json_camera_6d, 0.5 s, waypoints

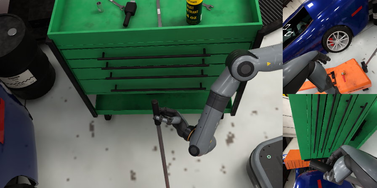R 67 82 1232, -97 -24 -9, 3 -47 88, 20, tips 15 22 124, 25 58 124, 6 59 123, -13 57 120. L 317 441 848, 12 47 87, 95 -30 3, 96, tips 17 13 122, 29 -106 123, 6 -107 125, -18 -107 121. Camera 1907, -12 -48 -87
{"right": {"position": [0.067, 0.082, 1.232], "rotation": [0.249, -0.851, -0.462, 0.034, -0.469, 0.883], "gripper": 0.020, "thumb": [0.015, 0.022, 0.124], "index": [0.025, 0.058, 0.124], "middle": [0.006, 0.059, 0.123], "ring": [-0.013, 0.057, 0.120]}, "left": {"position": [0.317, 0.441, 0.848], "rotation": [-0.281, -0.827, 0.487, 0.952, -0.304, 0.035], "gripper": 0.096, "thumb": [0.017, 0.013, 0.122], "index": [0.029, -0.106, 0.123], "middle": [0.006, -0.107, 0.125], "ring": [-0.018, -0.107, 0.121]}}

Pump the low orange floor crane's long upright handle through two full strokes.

{"right": {"position": [0.069, 0.031, 1.359], "rotation": [0.251, -0.922, -0.293, 0.105, -0.275, 0.956], "gripper": 0.005, "thumb": [0.020, 0.058, 0.112], "index": [0.024, 0.044, 0.118], "middle": [0.006, 0.054, 0.121], "ring": [-0.014, 0.055, 0.119]}, "left": {"position": [0.316, 0.440, 0.847], "rotation": [-0.281, -0.825, 0.490, 0.952, -0.304, 0.034], "gripper": 0.096, "thumb": [0.017, 0.013, 0.122], "index": [0.029, -0.106, 0.123], "middle": [0.006, -0.107, 0.125], "ring": [-0.018, -0.107, 0.121]}}
